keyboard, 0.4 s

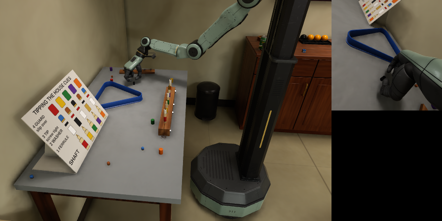R -211 740 1468, -2 100 -2, -81 -3 -59, 12, tips 22 35 129, 23 78 131, 8 53 89, -13 48 80. Base. Camera 767, 0 55 83, 100 -1 0

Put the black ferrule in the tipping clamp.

> f9
